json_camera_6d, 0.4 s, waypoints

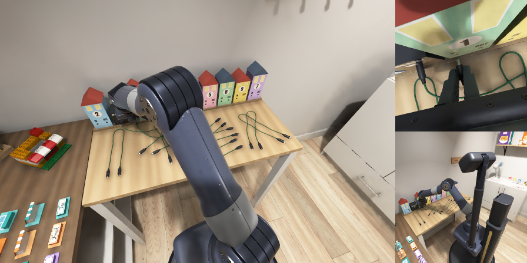R -280 -50 789, -13 31 94, 96 -20 20, 11. Base. Head -16 48. Camera 600, 0 -67 -74
{"arm": {"position": [-0.280, -0.050, 0.789], "rotation": [-0.251, -0.929, 0.272, 0.960, -0.202, 0.195], "gripper": 0.011}, "base": [0.000, 0.000, 0.000], "head": [-0.286, 0.833]}

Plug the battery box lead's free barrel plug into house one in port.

{"arm": {"position": [-0.280, -0.052, 0.791], "rotation": [-0.251, -0.931, 0.265, 0.960, -0.204, 0.193], "gripper": 0.000}, "base": [0.000, 0.000, 0.000], "head": [-0.285, 0.833]}
